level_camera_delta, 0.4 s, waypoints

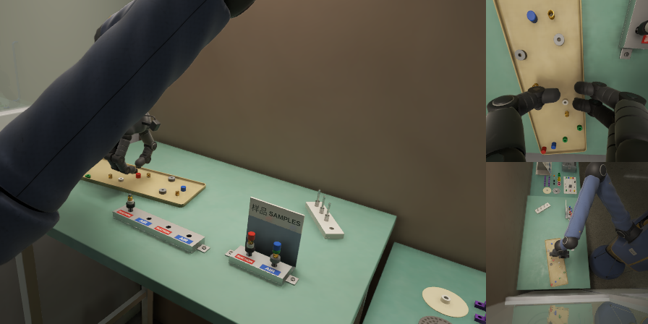R -264 444 984, 0 100 -1, -50 -1 -86, 21, tips 0 -23 158, 15 21 160, -15 20 160. Base. Camera 501, 3 37 93, 100 -9 0

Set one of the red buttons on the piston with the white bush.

R491529561502501500501t500500500i500500500m500500500 B500500500
